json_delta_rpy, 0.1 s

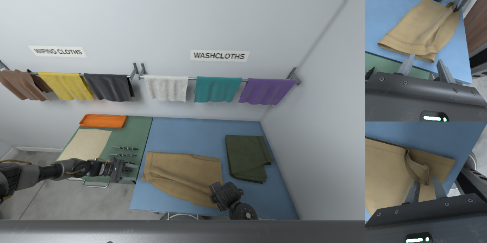R 262 -167 837, 13 4 -99, -92 -38 -14, 33. L 381 273 852, 6 -85 -52, -100 -7 0, 58. Base. Head 0 50. Camera 127 0 1619, 64 0 -77, 0 -100 0

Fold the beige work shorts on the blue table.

{}
